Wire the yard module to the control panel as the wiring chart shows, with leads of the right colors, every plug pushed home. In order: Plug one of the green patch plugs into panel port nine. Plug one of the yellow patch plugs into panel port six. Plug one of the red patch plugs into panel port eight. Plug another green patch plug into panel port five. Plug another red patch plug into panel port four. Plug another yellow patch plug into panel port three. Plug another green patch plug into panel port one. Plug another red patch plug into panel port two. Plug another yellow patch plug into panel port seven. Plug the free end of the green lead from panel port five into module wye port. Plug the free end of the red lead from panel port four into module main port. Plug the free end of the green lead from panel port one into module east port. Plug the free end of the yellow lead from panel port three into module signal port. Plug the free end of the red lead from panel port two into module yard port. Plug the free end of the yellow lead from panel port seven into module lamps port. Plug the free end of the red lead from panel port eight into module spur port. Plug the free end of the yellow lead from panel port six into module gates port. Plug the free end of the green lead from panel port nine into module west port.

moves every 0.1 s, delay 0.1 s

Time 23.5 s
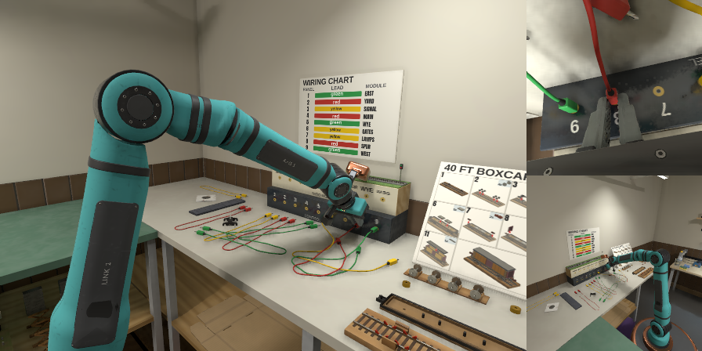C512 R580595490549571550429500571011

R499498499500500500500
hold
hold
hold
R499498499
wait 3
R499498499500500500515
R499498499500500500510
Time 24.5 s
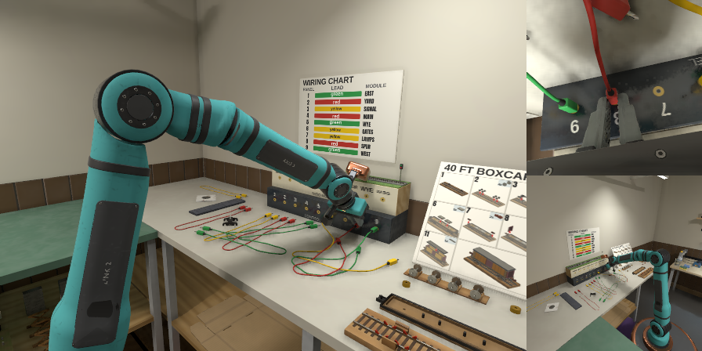C512 R580595490549572550429500571011

hold
hold
hold
R495494498501500499500
R490488495
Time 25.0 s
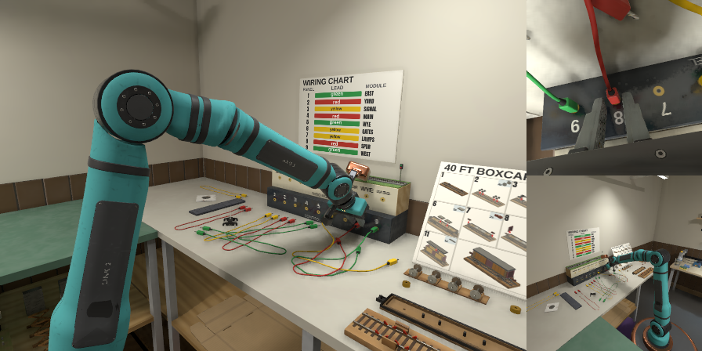C512 R580595490549572550429500571021

R480485499501502499500
R471488507500505500504
R462494519500508500500
R458499527500509500500
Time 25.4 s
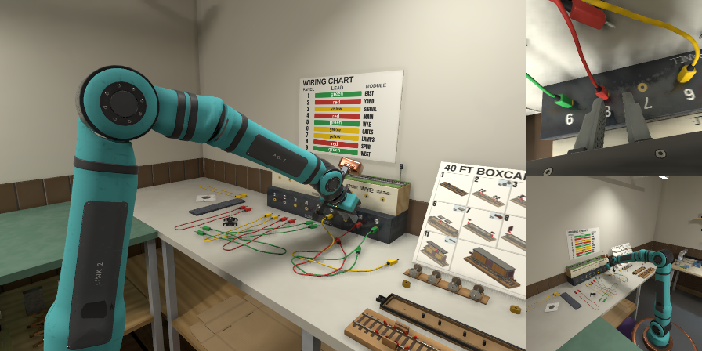C512 R573591491551571548432500573025

R455502531500510500500
R455503533500510500500
R455503533500510500500
R454504533500510500500
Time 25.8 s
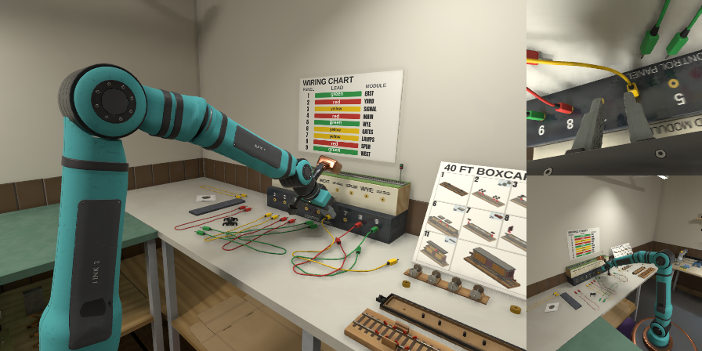C512 R557592502557571541441500581025

R455503532501510499500
R463502526501509499500
R474501518501506500500
R487500509
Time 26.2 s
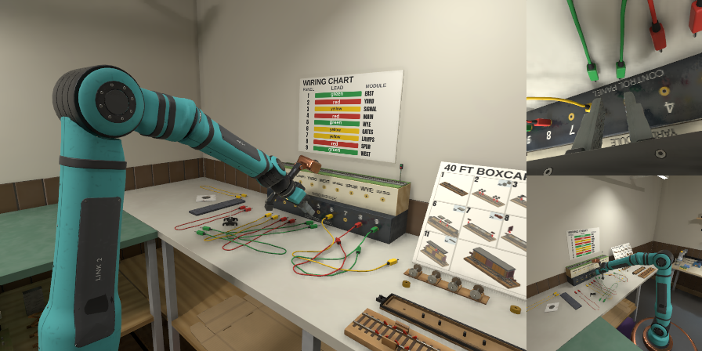C512 R543594513562570534451500587025

hold
hold
R499499500500500500500
hold
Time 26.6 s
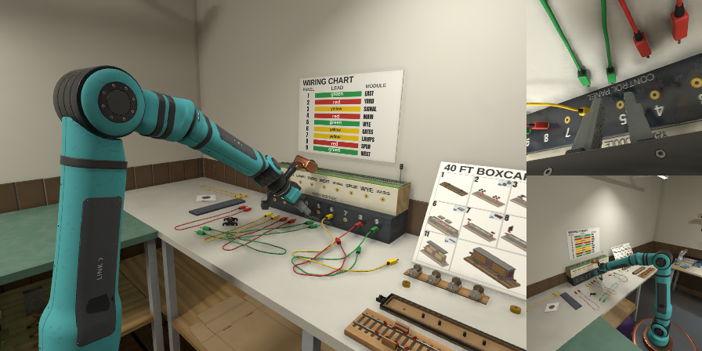C512 R541594515562571534452500588025

hold
R503508501500504500496
R507518503500507500500
R510526505500509500500
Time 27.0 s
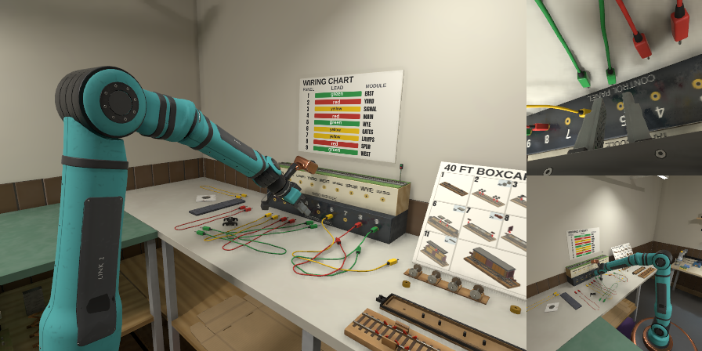C512 R541596515563571532455500589021

R510524505500509500500
R506516503
R502506501500503499500
hold
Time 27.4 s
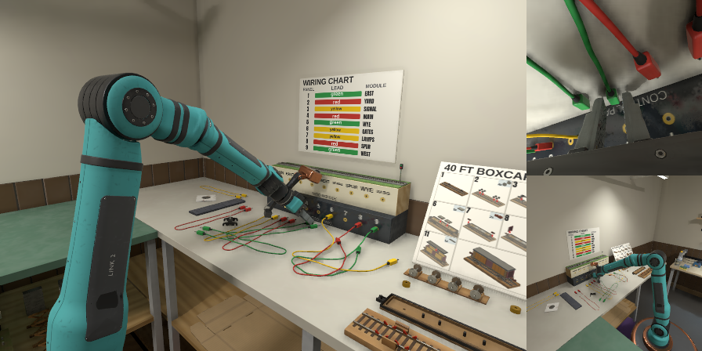C512 R545604517566571526463500593021

hold
hold
R499499500500500500479
hold
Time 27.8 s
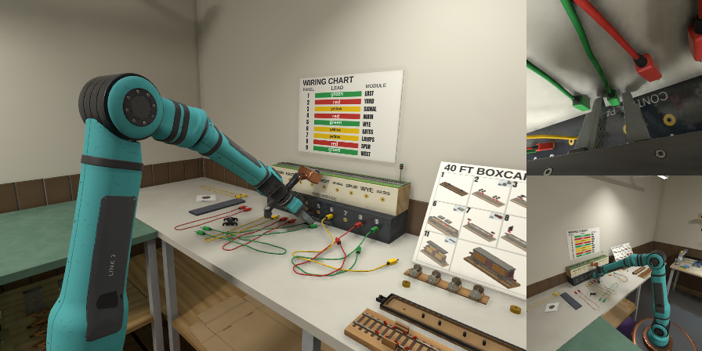C512 R545604517566570526464500593020

hold
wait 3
R493492503500494500500
R487485506500488500500
R487480504500482500500
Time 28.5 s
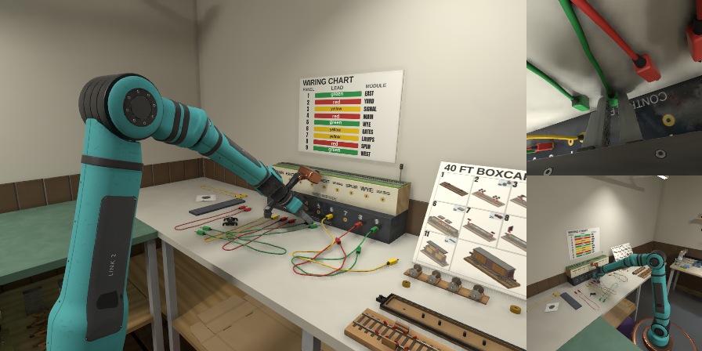C512 R544604518566570527462500593011

R492482499500480501500
R501485493500480501500
R508489490501482500500
R512491491501485500500
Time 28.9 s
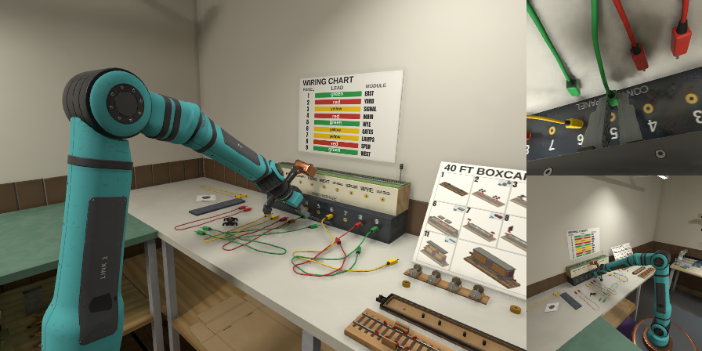C512 R541598518557571541442500581011

R515493496501489499500
R514494501
R509497503500497500500
R503497501500499500500
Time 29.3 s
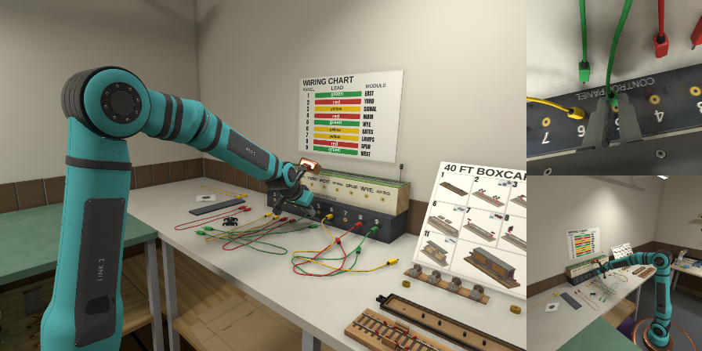C512 R546596516551570549431500572011

hold
hold
hold
hold
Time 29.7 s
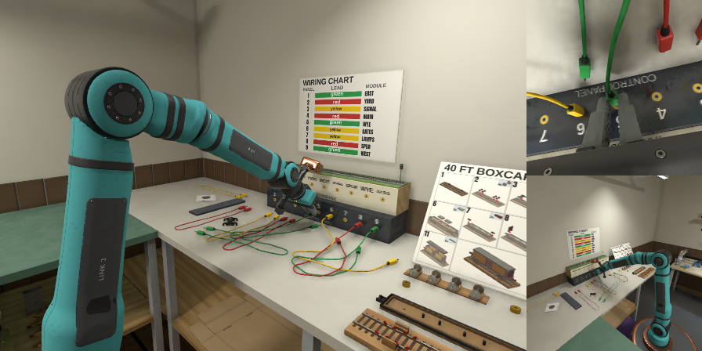C512 R547596517550571550430500571011

hold
R500499500
R502499502
R503499503
R504499504
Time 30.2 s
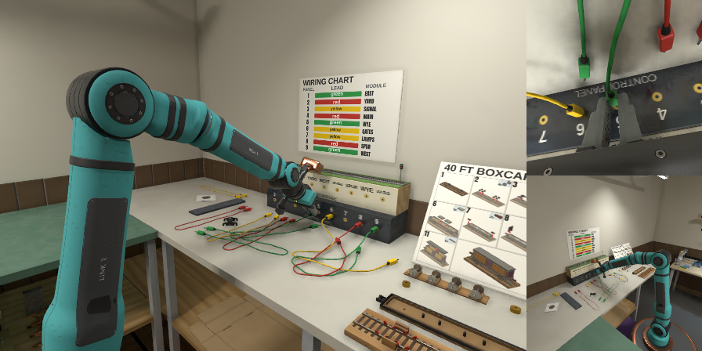C512 R548596517550571550430500571011

R504498504
R504498504
R505499505
R504499505
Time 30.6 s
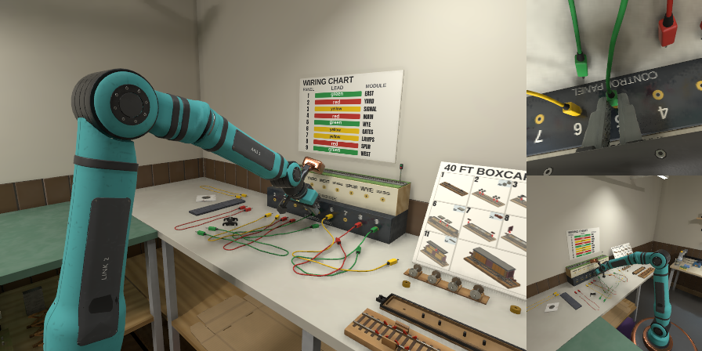C512 R549596519550571550430500571011

R504499505
R505499505
R506499506
R506499506501500499500
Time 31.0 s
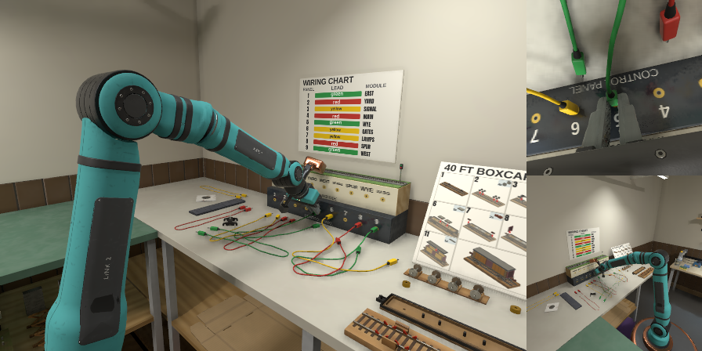C512 R551596520550571549430500571011

hold
R502499503
R501499502
R501499501
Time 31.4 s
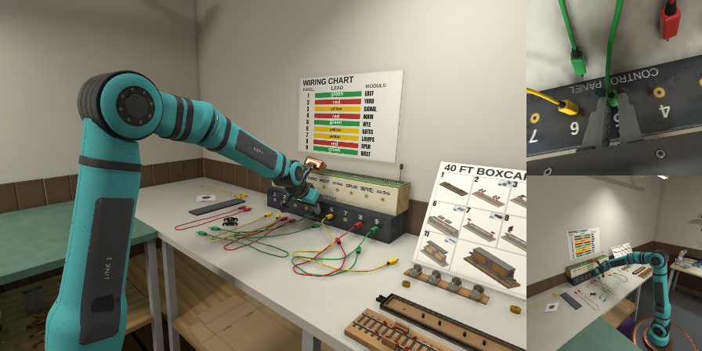C512 R551596520550571549430500571011

hold
hold
R499498499500500500500
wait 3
R499498499500500500515
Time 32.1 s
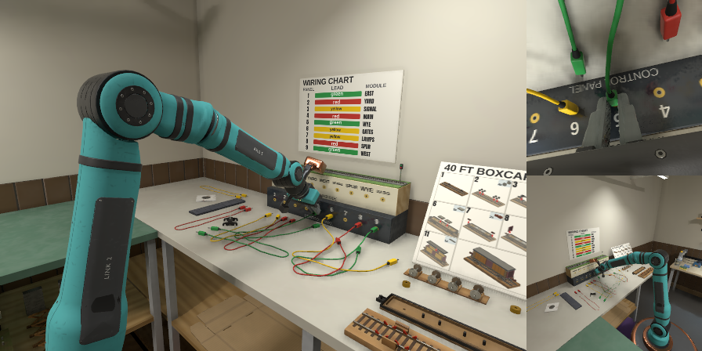C512 R551596520550571550430500571011

R499498499500500500510
hold
hold
hold
R496493497501500499500
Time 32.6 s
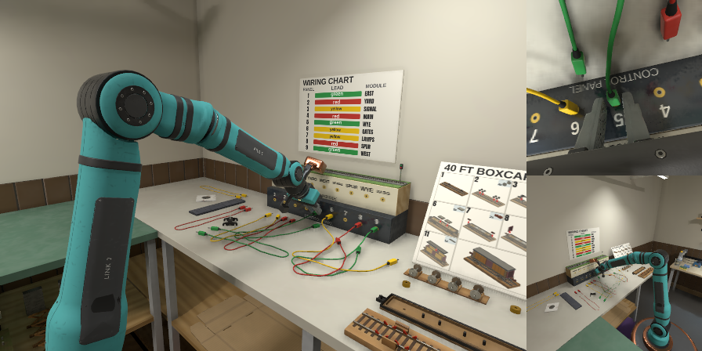C512 R551596520550571549430500571021

R490489495
R478486495500499499500
R466489497500498500503
R455496503500497500500
